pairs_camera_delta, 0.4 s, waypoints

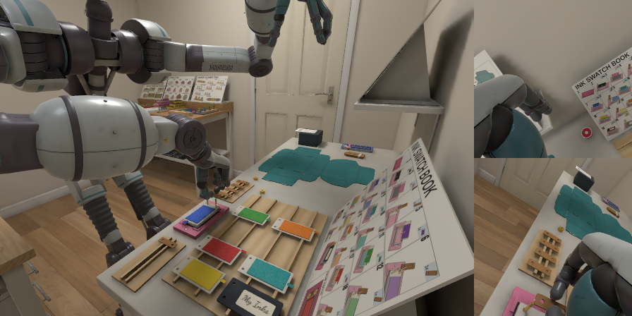R -65 113 691, 2 94 35, 61 -29 74, 3, tips 24 39 134, 27 69 136, 9 56 78. L 167 -337 639, 2 93 36, -84 -18 51, 119, tips 22 14 152, 30 -130 154, 6 -130 154. Base. Camera 412, -2 -93 -36

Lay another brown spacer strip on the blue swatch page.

R: position x=-10 y=+5 z=+4 rotation rx=+0.4 ry=-0.5 rz=-0.3 grip=-3 thumb thumb_x=+1 thumb_y=+6 thumb_z=-4 index index_x=+1 index_y=-5 index_z=-4 middle middle_x=+0 middle_y=+0 middle_z=+0 | L: position x=+0 y=+0 z=-1 rotation rx=+0.0 ry=+0.1 rz=-0.1 | base forward=+0 left=+1 turn_left=+0.0
